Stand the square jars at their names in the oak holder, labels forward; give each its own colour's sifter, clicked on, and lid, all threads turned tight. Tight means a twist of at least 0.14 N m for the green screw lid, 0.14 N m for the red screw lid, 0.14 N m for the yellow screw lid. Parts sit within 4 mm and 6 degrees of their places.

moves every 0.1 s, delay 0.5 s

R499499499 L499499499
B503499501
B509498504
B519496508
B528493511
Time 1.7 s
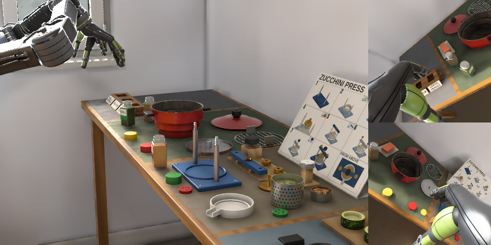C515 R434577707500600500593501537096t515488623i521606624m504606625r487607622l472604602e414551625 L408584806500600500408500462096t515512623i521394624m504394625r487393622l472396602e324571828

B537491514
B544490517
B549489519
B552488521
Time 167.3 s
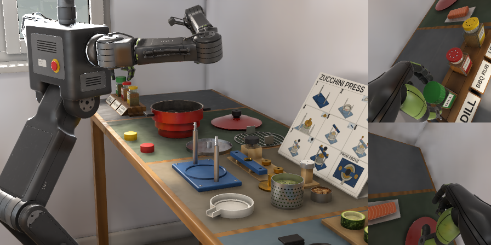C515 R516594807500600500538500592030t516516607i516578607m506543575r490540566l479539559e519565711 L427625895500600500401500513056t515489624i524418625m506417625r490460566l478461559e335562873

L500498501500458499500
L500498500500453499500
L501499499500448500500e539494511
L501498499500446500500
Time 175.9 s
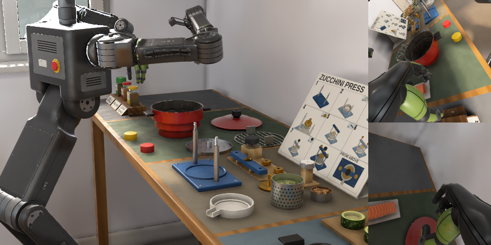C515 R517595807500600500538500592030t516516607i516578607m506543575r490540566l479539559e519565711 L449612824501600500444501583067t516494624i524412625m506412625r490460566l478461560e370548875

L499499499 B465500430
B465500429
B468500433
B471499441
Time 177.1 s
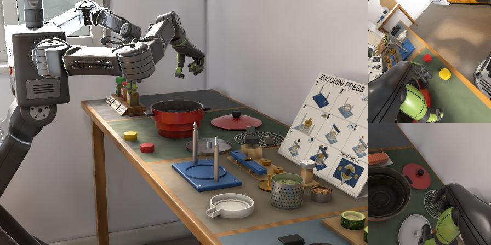C515 R504594732500600500573500568030t516516607i516578607m506543575r490540566l479539559e467565646 L449612776500600500484500599067t516494624i524412625m506412625r490460566l478461560e399548856

hold
hold
hold
hold
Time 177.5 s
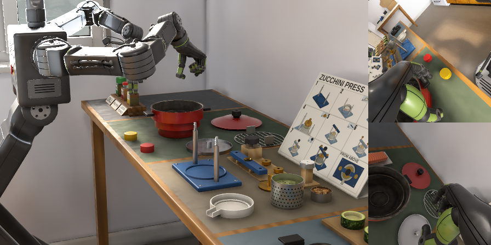C515 R505595733499600500573501568030t516516607i516578607m506543575r490540566l479539559e466565645 L450613777500600500484500599067t516494624i524412625m506412625r490460566l478461560e400548855

hold
Le501509502
Le501522506
Le502528506
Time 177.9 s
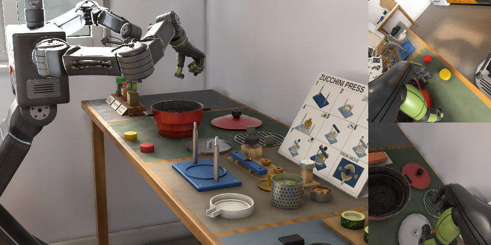C515 R504595733500600500573500568030t516516607i516578607m506543575r490540566l479539559e466565645 L449612776500600500484500599067t516494624i524412625m506412625r490460566l478461560e399548855

Le502530505
Le502529503
Le502530502
Le503532501
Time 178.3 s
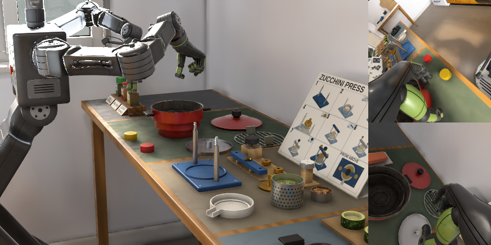C515 R504595733499600500573500568030t516516607i516578607m506543575r490540566l479539559e466565645 L450612776500600500484500599067t516494624i524412625m506412625r490460566l478461560e399549856

Re500498500 Le503532499
Le503533497
Le504530495
L500500494500497500500e506524493
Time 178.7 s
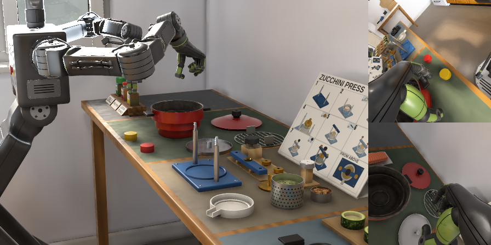C515 R504595733499600500573500568030t516516607i516578607m506543575r490540566l479539559e466565645 L450613777500600500484500599067t516494624i524412625m506412625r490460566l478461560e400561858

L503503485500493500500e510516491
L507503470500486500500
L511506455500479500500
L513509446500476499500
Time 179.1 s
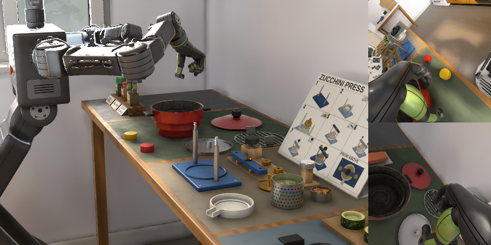C515 R504595733500600500573500568030t516516607i516578607m506543575r490540566l479539559e466564645 L450612776500600500484500599067t516494624i524412625m506412625r490460566l478461560e401575858

L514511443500474499500
L514516444500474499500
L513522447500475499500
L512527449500475499500
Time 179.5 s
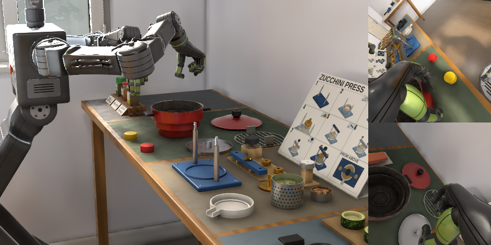C515 R504595733500600500573500568030t516516607i516578607m506543575r490540566l479539559e466564645 L452614768500600500469500595067t516494624i524412625m506412625r490460566l478461560e406582854

L512529450500475499500
L512529451499477499500
L511528454500478499500
L508523465500483499500
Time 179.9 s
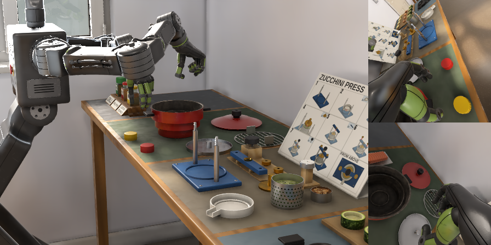C515 R504595733499600500573500568030t516516607i516578607m506543575r490540566l479539559e466564645 L459620744500600500437500578067t516494624i524412625m506412625r490460566l478461560e422583838

L505516477500489499500
L503508490500494500500
hold
L499499501
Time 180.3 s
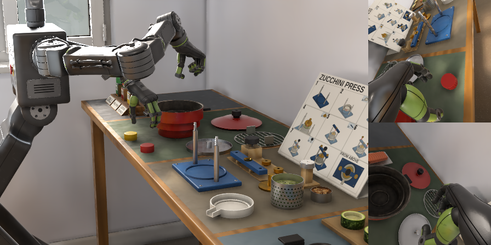C515 R504595733499600500573500568030t516516607i516578607m506543575r490540566l479539559e466564645 L465632722500600500414500552067t516494624i524412625m506412625r490460566l478461560e433591814

hold
hold
L498504500500500499500e501498500
L498509500e500502499
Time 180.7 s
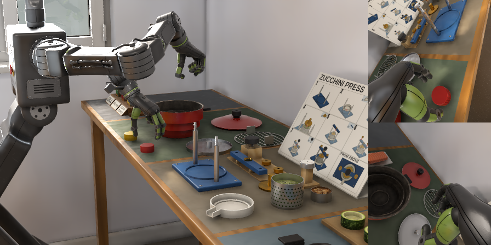C515 R504595733499600500573500568030t516516607i516578607m506543575r490540566l479539559e466564645 L467638713500600500408500538067t516494624i524412625m506412625r490460566l478461560e434596800

L498516501
L499521501e494516498
L499518501e492519498
L499511500e493516497
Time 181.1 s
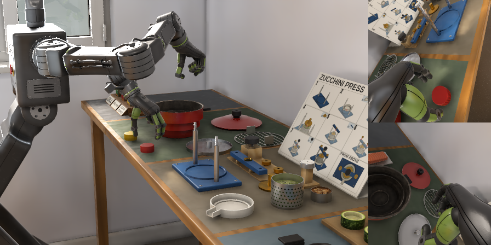C515 R504595733499600500573500568030t516516607i516578607m506543575r490540566l479539559e466564645 L467639713500600500408500538067t516494624i524412625m506412625r490460566l478461560e434596800

L499505500e496509498
hold
L499499501
hold
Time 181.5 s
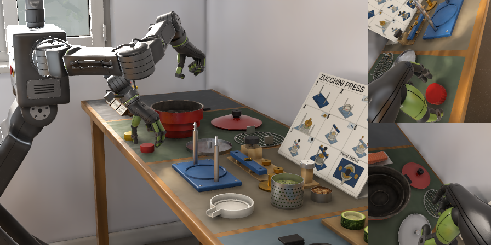C515 R504595733500600500573500568030t516516607i516578607m506543575r490540566l479539559e466564645 L467646713500600500408500538067t516494624i524412625m506412625r490460566l478461560e433599800

hold
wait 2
L499498501
hold
L499499501
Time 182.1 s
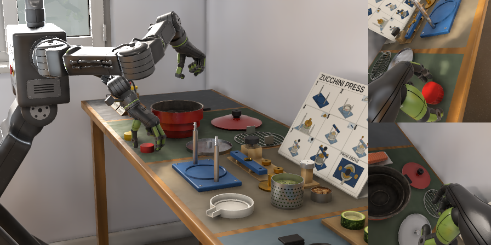C515 R504595733499600500573500568030t516516607i516578607m506543575r490540566l479539559e466564645 L467648713500600500408500538067t516494624i524412625m506412625r490460566l478461560e431603799

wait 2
Lt499489500i500510500m500510500
L499500501t499487500i500512500m500512500
Lt500487500i500512500m500512500
Lt500490500i500510500m500507500
Lt500498500i500505500m500505500
Lt500502500i500501500m500501500
Lt501494499i499503499m500503499r500500499l501500499
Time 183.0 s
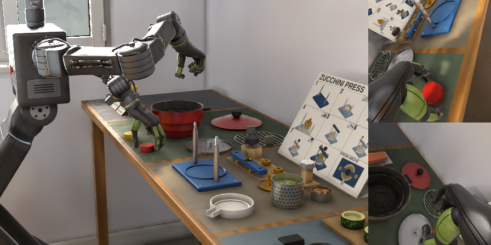C515 R504595733499600500573500568030t516516607i516578607m506543575r490540566l479539559e466564645 L467648713500600500408500538057t515489624i524417625m506417626r490460566l478461560e431603799

Lt501486498i499505499m500505498r500500497l501500497
L498497501t502482497i499507499m500507498
L498491501r500500497
L498483503500499500500t501483496i499510498m500509497r500500497l501499497
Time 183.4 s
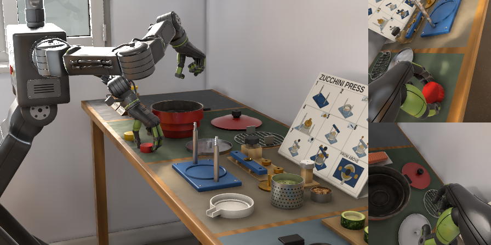C515 R504595733499600500573500568030t516516607i516578607m506543575r490540566l479539559e466564645 L467649713500600500408500538041t515482625i524426626m506426626r490460566l478461560e431603799

L497473510500494500500m500509498
L495464520500488500500i499511498r500500497e506484508
L492458532500482500500i499510498r500499497l500500498e510466516
L490457540500477500500e512447522
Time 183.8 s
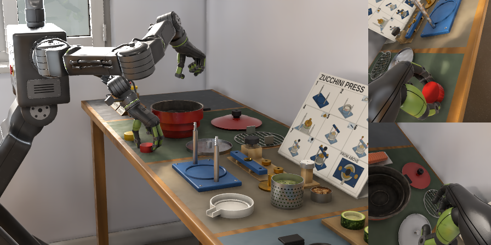C515 R504595733499600500573500568030t516516607i516578607m506543575r490540566l479539559e466564645 L467648714500600500408500538039t515481624i523426626m506427625r490460563l479461557e431603800

L490457545500474500500r500499497l500500498e509438524
L490459548500472500500e503447523
L489466551500470500500e498451523
L488475555500468500500r500499499l500499499e493448523
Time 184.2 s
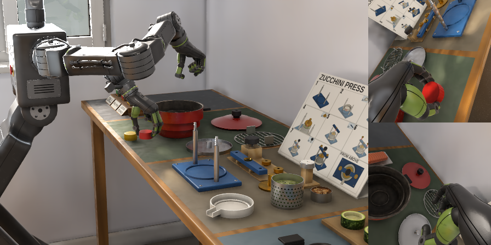C515 R504595733499600500573500568030t516516607i516578607m506543575r490540566l479539559e466564645 L466636719500600500404500527039t515481624i524427625m506427625r490460560l479460555e433599802

L488484559501466500500e488446524
L487491562500464501500e482447524
L487496563500463501500r499499499l500499499e478449523
L487496563500463500500e475451521
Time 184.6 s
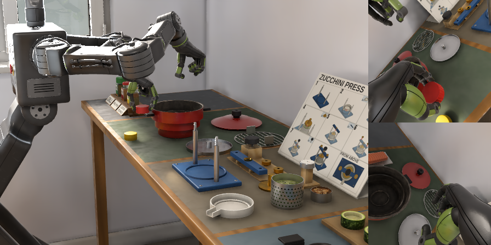C515 R504595733499600500573500568030t516516607i516578607m506543575r490540566l479539559e466564645 L462619739501600499401501488039t515481624i524427625m506427625r490459557l479460552e436577812

L487497563500463500500e473459520
L488497564500463500500e472471523
L488498564500463501500e472482525
L487498563500463501500e472486525
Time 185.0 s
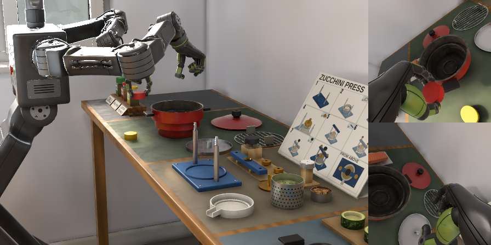C515 R504595733499600500573500568030t516516607i516578607m506543575r490540566l479539559e466564645 L457613764501600499419500442039t515481624i524427625m506427625r490458557l478459552e431555823

L487498563500463500500e472493526
L488497563500463500500e472501529
L487498564500463500500e472507529
L487498563500464500500
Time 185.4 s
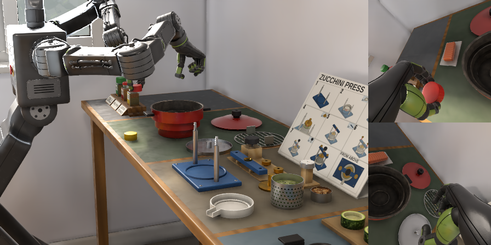C515 R504595733499600500573500568030t516516607i516578607m506543575r490540566l479539559e466564645 L452612790501600500460500408039t515481624i524427625m506427625r490458556l478458551e419538832

L487498562500464500500
L487498562500464500500
L487499562500464500500
L488501561500465500500e483509512
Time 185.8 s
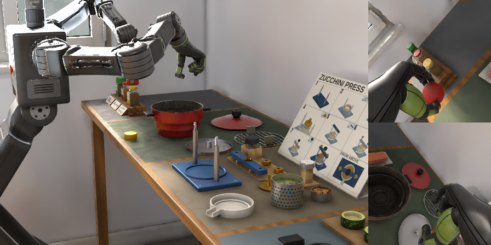C515 R504595733499600500573500568030t516516607i516578607m506543575r490540566l479539559e466564645 L447612817501600500513499401039t515481624i524427625m506427625r490458556l478458551e407535844

L488506558500466500500
L490509552501469500500
L492510538501477500500
L495508523501486500500
